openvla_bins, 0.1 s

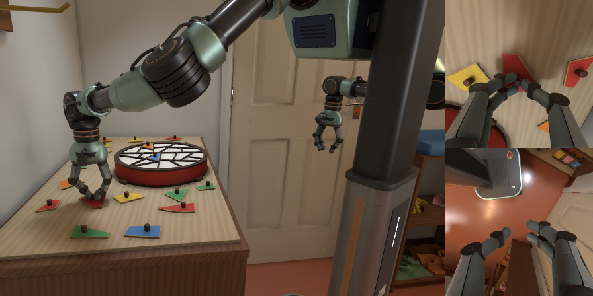R 399 -1 1116, -4 96 29, -60 -25 76, 25, tips 0 -22 146, 12 21 146, -12 21 146. L -344 120 775, -3 96 29, -98 2 -19, 4, tips 0 11 145, 12 -12 146, -12 -8 146. Base. Camera 382, 3 -96 -29

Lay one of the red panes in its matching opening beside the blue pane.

128 128 128 128 128 128 51 128 128 128 128 128 128 128 128 128 130 119 127 128 120 125 0 128 128 128 128 128 128 128 128 128 128 128 128
